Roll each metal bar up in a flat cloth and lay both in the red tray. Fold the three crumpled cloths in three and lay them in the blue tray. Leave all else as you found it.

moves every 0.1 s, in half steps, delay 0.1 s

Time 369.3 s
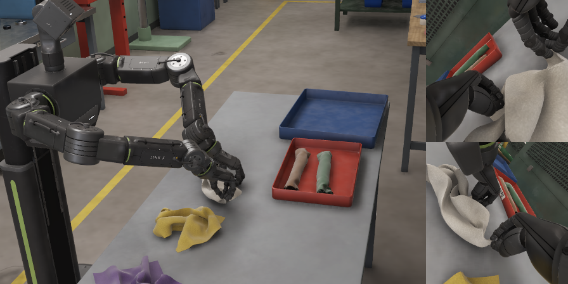C525 R495723632504600502585496553000t512538602i518548606m504544603r489542602l477543592e408658593 L502731661505600499401505513000t513463602i518453604m503450604r489452603l476451592e463658734

L497502501t499509503i500497502m500500502r500498500l501498500
Lt500506502i500497501m500498501r500501500l501501500
Lt501499500i500499500m500500501
L499504502t500505502i500499501r500501500l500501500
Lt501498500i500501500m500501500r500502500l500502500
Lt501492497i500504499m500502499
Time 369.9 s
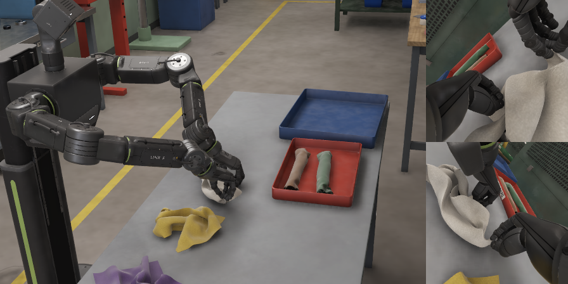C525 R495723632504600502585496553000t512538602i518548606m504544603r489542602l477543592e408658593 L502731661505600499401505513000t513465603i517453604m503451605r489453603l477452592e463658734

L499504502t502487495i500507498m500504499r500502500l500502500
hold
hold
Lt502491496i499507498r500502500l500501500
Lt500506503i500500501m500500501r500503500l500503500
Lt500503503i500503501m500503501r500506500l500506500
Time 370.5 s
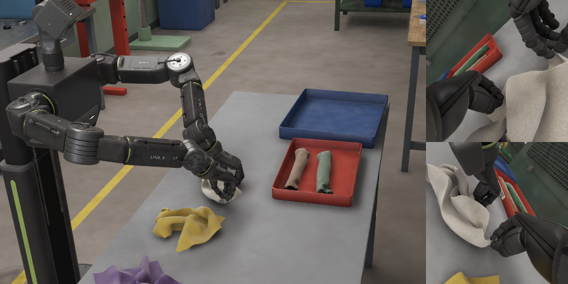C525 R495723632504600502585496553000t512538602i518548606m504544603r489542602l477543592e408658593 L503731661505600499401505513000t512460602i518455605m503454604r489456603l477454592e463658734

Lm500503501
Lt501498501i500505500m500504501
Lt501496500i500506498m500505500
Lm500506500
Li499505498m500502499
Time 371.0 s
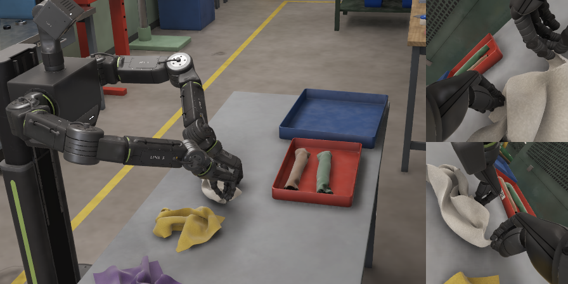C525 R495723632504600502585496553000t512538602i518548606m504544603r489542602l477543592e408658593 L503731661505600499401505513000t512463605i519458606m503458606r489461603l477460592e463658734

L500508504t502486496i498509497m500505498
L508508512t503478492i498512495m501506497
L516506518t504477491i498513494m501506497
L521506522t504478491
L522504525
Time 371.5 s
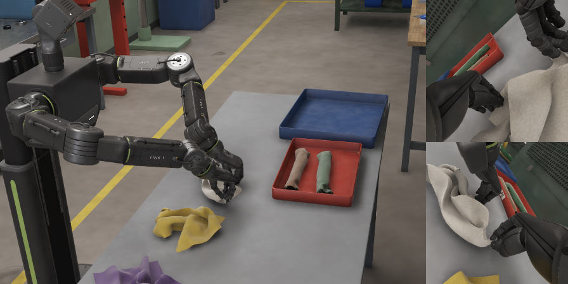C525 R495723632504600502585496553000t512538602i518548606m504544603r489542602l477543592e408658593 L504731663505600499401505514000t511462605i517458605m504461605r489461603l477460592e463658735

L522504525
L523504523
L523504523
L522504525e501498507
L522504525e501496507
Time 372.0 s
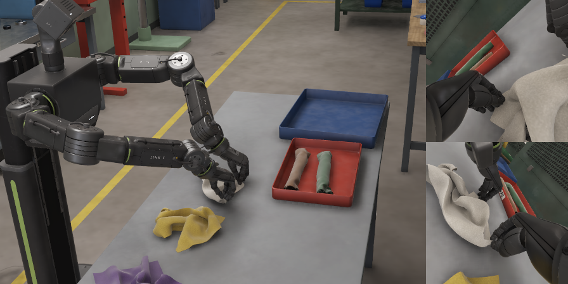C525 R495723632504600502585496553000t512538602i518549606m504544603r489542602l477543592e408658593 L509731667505600499401505514000t511459604i518459605m504461605r489461603l477460592e464659738

Ri499488496 L522504525e501498507
L522504525501500503500e502506512
Rr500499500 L519504521e501508507
Rm500499500
L507502509
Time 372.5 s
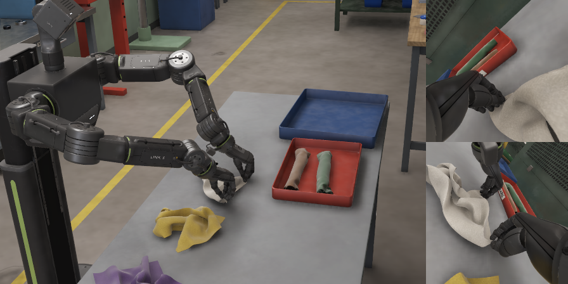C525 R495723632504600502585496553000t513537602i519549606m504544603r489542602l477543592e408658593 L513731671504600499401504514000t511459604i518459605m504461605r489461603l477460592e464658740

hold
Rt502512495
hold
Rl500499500 Lt503482492i498512495
R500498504m500498500 L496496505500502500500t503488495i498508497m500501499r500498500l500498500
R501498507i498486495 L492488503t502497499i499503499m500499500r500497500l500497500
R504498511r500499500 L488484503500504500500t502509500i501494500m500492500r500491500l500493500
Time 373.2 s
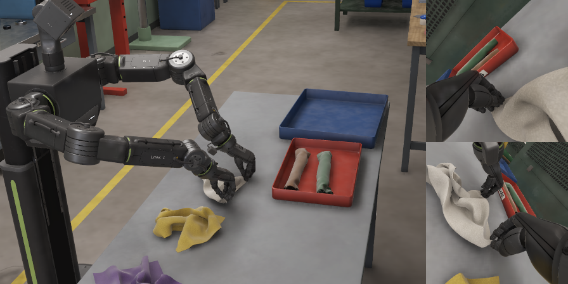C525 R495724632504600502585496553000t513538602i519549606m504543604r489541602l476542592e408658593 L514731671503600499401503514000t511460604i517458605m504460605r489461603l477459592e464658741

R503498514t502512495 L487484501501506498500t502505500i500498500m500498500r500497500l500497500
R503498514 L486488503501506498500t501509500i500494500m500493500r500493500l500494500
R503500514 L489494504500506500500t501504501i500499500m500498501r500498500l500497500
Rl500499500 L489496506t500508500i500494499m500493500r500493500l500495500
Rm500498499 L489498506500504500500t500503500i500499499m500497500r500497500
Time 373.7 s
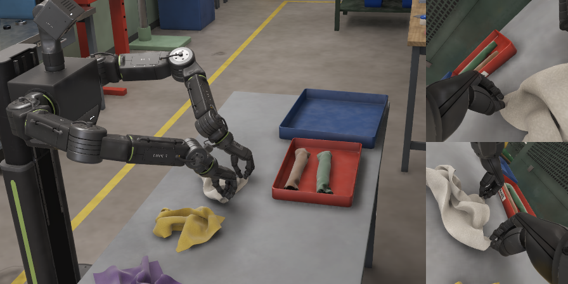C525 R496724635504600502585496553000t513538603i519549606m504543604r489540602l476542592e409658594 L511728672504600500402504518002t513468605i518453606m503454605r489453602l477452592e464656743

L487498505500504500500t500508500i500493500m500492500r500493500l500494500
L487500505500506500500t500502500i500498500m500498500r500498500l500496500
L489500506t500507500i500493500m500493500r500493500l500493500
L491500507500504500500t500508500i500492500m500492500r500491500l500492500
Lt500508500l500492500
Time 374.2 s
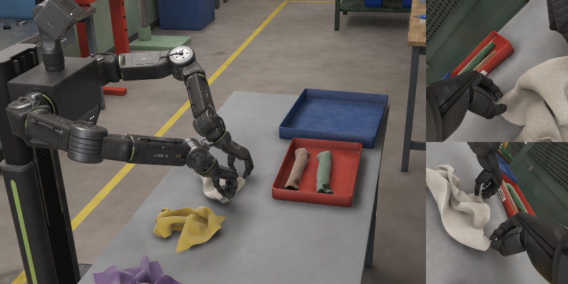C525 R496724635504600502585496553000t513538603i519549606m504543604r489540602l476541592e410658595 L509728673504600499402504521017t512475605i518446605m503446605r489445603l477444592e464655745

L495498502l500494500
R497498501 Li500498500
hold
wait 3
L493500497500504500500
L488502493500506500500
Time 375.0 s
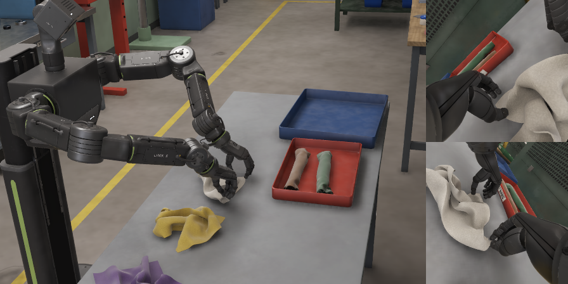C525 R496724635504600502585496553000t513538603i519549606m504542604r489540602l476541592e410658595 L509728673504600499402504522030t512482605i518439605m503440605r489439603l477437592e464655746

L486504492500508500500
L488506493500510500500
L492508494
L494510498
L497510501
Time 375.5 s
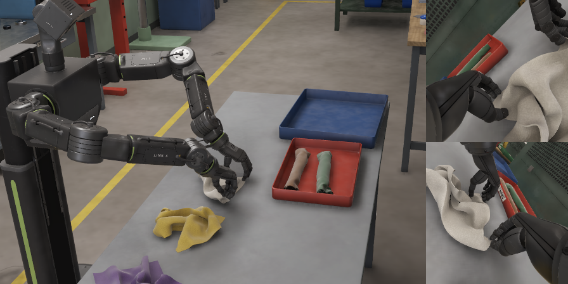C525 R496724635504600502585496553000t513538603i519549606m504542604r489540602l476541592e410658595 L507730671504600499404504527030t512482605i518439605m503440605r489439603l477437592e464656746

L497508501
L497506501
Lt500499500i500502500m500501500r500502500l500502500
Lt501493499i500503500r500506500l500506500
Lt502487497i500506499m500503499
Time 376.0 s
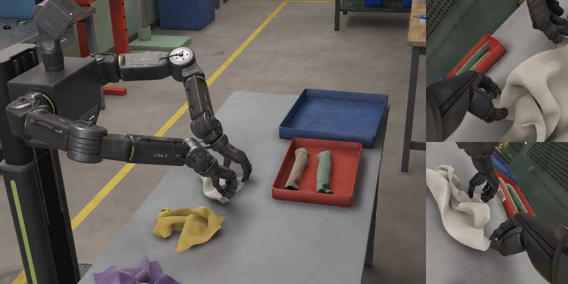C525 R496723635504600502585496553000t513538603i519549606m504542604r489540602l476541592e410658595 L507731671504600499404504527028t512481604i518440605m503440605r489439603l477438592e464657745

Lt502481495i500508498m500504499
L501504503i499508498m500505499r500503500l500502500
Lr500503500l500502500
Lt500497500m500503500r500503500l500503500
Lt500503502i500500501r500503500l500503500
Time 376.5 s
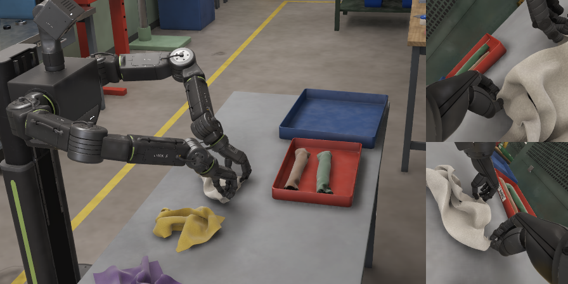C525 R496724635504600502585496553000t513538603i519549606m504542604r489540602l476541592e410658595 L507731671504600499404504527004t514463600i517449603m503445604r489446603l477444592e464657745

L499500502t500501501i500501500m500502500l500503500
Lt499503501r500503500l500503500
Lt500497499i500503499m500503500
hold
L499500502t500494498i500503499
Lt500494498i500504499m500502500
Lt500493498m500503500r500501500l500501500
L502500501i500505499
Lr500501500l500502500
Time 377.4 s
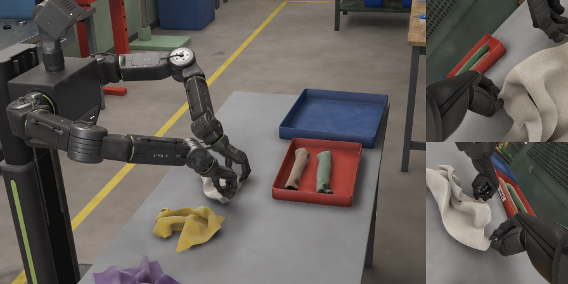C525 R496724635504600502585496553000t513538603i519549606m504542604r489540602l476541592e410658595 L507731671504600499404504527001t514463601i517450604m503449604r489451602l476449592e464657745

Lt500493497i500506498m500503499r500502500
Lt500492497i500507498l501502500
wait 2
Lm500501500r500501500l500501500
Lt500491496
hold
Li500508498
hold
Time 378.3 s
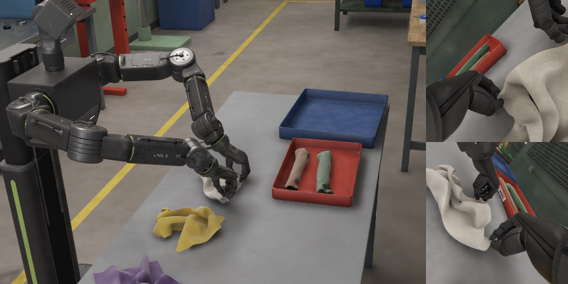C525 R496724635504600502585496553000t513538603i519549606m504542604r489540602l476541592e410658595 L507731671504600499404504527000t514463602i517451604m503453603r489454603l477452592e464657745

hold
Lm500501500r500501500l500501500
hold
hold
Lt500490496
Li500508497
hold
Lr500501500
Lm500501500l500501500
hold
Li499509497
hold
hold
hold
hold
L499502502
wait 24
R497494501500502500500 L498490504
R497488501500504500500 L498478506500502500500e499486506
R497484503 L496466505500504500500t501490496e499478506
R495478502499506502500 L495458507e499472508
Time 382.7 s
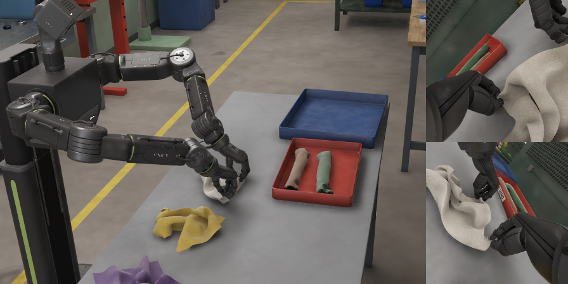C525 R496723635504600502585496552000t513538603i519549606m504542604r489540602l476541592e410657594 L508730671504600499404504528000t514462602i517450605m503455603r489455603l477454592e464656746

R495476502499506502500 L493456506500504500500r500501500
R495474502500506500500 L494452508500504500500
R494472504501508498500 L494452508498504499500m500501500
R492470503502510496500 L492450508499506497500i499510497
R490466502502510496500 L491448507497506497500t502491496
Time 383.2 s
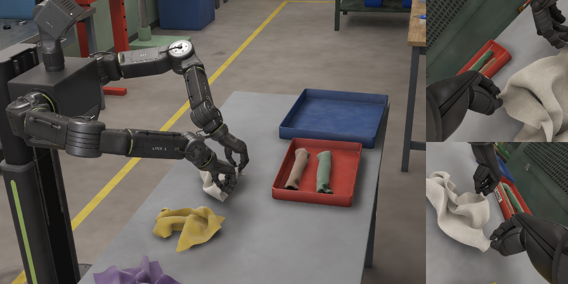C525 R496719635503600502587496549000t513538603i519549606m504542604r489540602l476541592e409653594 L507721672504600499405504530000t512461602i518450605m503455603r489456603l477454592e464651749

R489462504502510496500e492464499 L491446507l500501500
R489460504500510496500e495460502 L490446509497504497500t503490496
R491458507500512496500e491462500 L492444509498504495500r500501500
R489456506500512496500e488468497 L489444510498506495500
R488452508502512496500e486470496 L489442510498506495500i500511496m500501500
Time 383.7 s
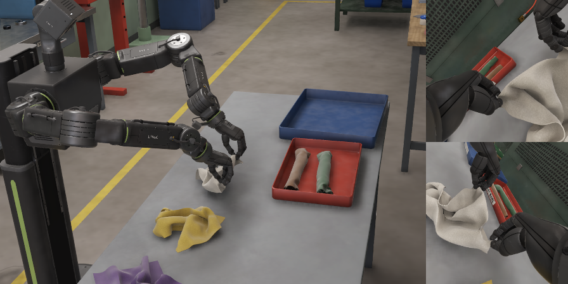C525 R494711636507600502591493542000t513538603i519549606m504542604r489540602l476541592e407646593 L505710674507600497406507534000t512461602i517450605m503455603r489456603l477455592e463645754

R487448505502510494500e486464498 L487440510500506496500
R486446507502510494500e486466498 L487438510500506496500
R486444507502510494500 L487436510498504495500l500501500
R485440509502512496500 L487436510497504497500e488468519
R485438509502512496500 L487434510497504497500
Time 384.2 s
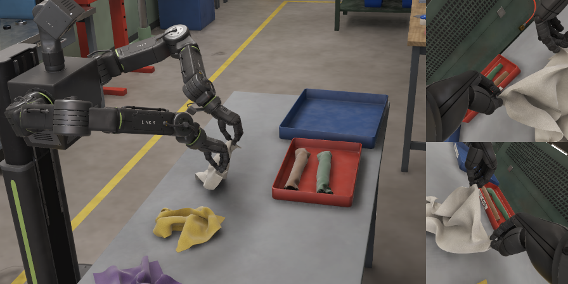C525 R492701637510599503593489535000t513538603i519549606m504542604r489540602l476541592e403639592 L503698675510599496408511537000t512461602i518450605m503455604r489457603l477455592e461639759

R484434511502512496500 L486434512499506497500
R483432510502510496500 L486432513500506496500
R482428512501510494500e481462503 L484430513498506495500
R482426512501510494500e481460505 L484428511498506495500
R482422512501512494500e480460506 L484428513498504495500
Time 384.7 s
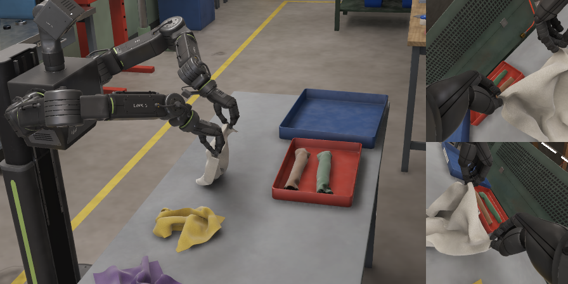C525 R490688639514599503595486527000t513538603i519549606m504542604r489540602l476541592e399632592 L501685677513599494410514540000t512461602i518450605m503455604r489457603l477456592e458633763

R479420513502512496500e480462506 L484426513498504495500
R479416513502512496500e480464506 L482424512497504497500
R479414513502510496500e479462508 L482422512497506497500
R479412513502510496500 L482420512498506495500
R479410513502510496500 L481418514
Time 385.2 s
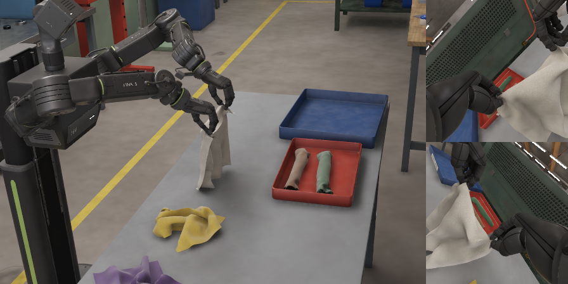C525 R486671641518598503597482519000t513538603i519549606m504542604r489540602l476541592e394623593 L498670680516598492412518543000t512461602i518450605m503455604r489457603l477456592e454627768

R477412514502510496500 L481422514500504496500
R483434510502508496500 L485442509499504497500e485480509
L491468505e489486504
hold
hold
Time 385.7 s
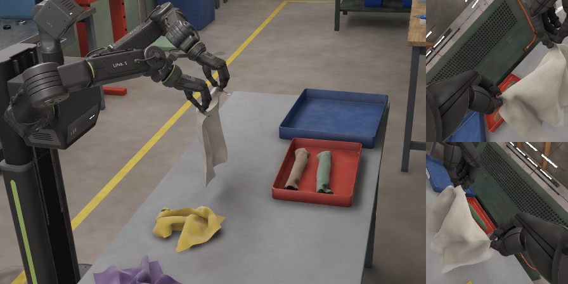C525 R483656643520598503597480512000t513538603i519549606m504542604r489540602l476541592e390617594 L495656682518598490413521546000t512461602i518450605m503455604r489457603l477456592e450622771

hold
hold
hold
hold
hold
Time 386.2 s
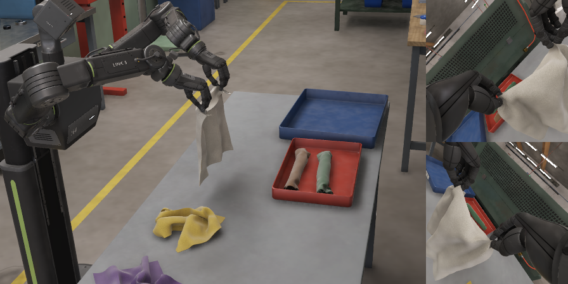C525 R483656643520598503597480512000t513538603i519549606m504542604r489540602l476541592e390617594 L495656682518598490413521546000t512461602i518450605m503455604r489457603l477456592e450622771

hold
Lt503490496
hold
hold
Lm500502499
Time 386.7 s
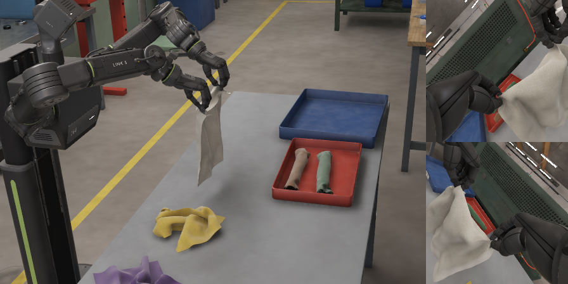C525 R483656643520598503597480512000t513538603i519549606m504542604r489540602l476541592e390617594 L495656682518598490413521546000t512460602i518450606m503455604r489457603l477456592e450622771

Lr500501500
hold
Li499512496
hold
hold
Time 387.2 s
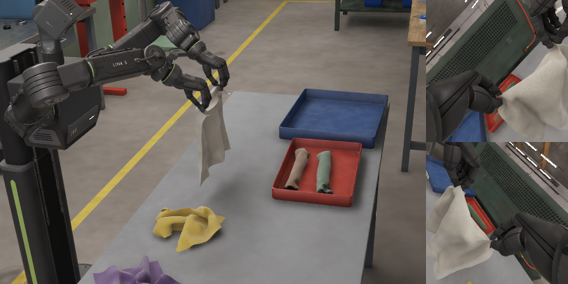C525 R483656643520598503597480512000t513538603i519549606m504542604r489540602l476541592e390617594 L495656682518598490413521546000t512460602i518450606m503456604r489458603l477456592e450622771

hold
Lt503489495
hold
hold
hold
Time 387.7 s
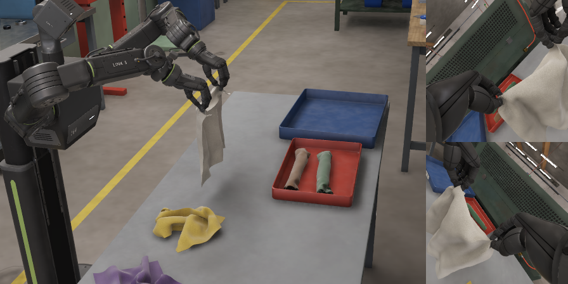C525 R483656643520598503597480512000t513538603i519549606m504542604r489540602l476541592e390617594 L495656682518598490413521546000t512461602i518451606m503456604r489458603l477456592e450622771

hold
hold
hold
hold
hold
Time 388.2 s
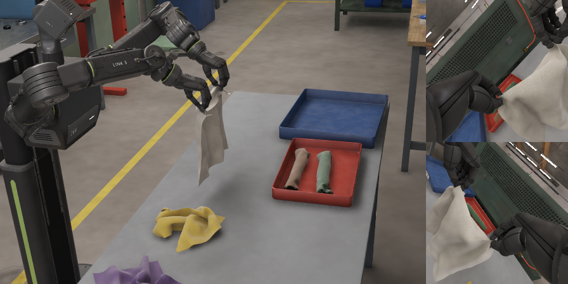C525 R483656643520598503597480512000t513538603i519549606m504542604r489540602l476541592e390617594 L495656682518598490413521546000t512461602i518451606m503456604r489458603l477456592e450622771

hold
hold
hold
hold
hold
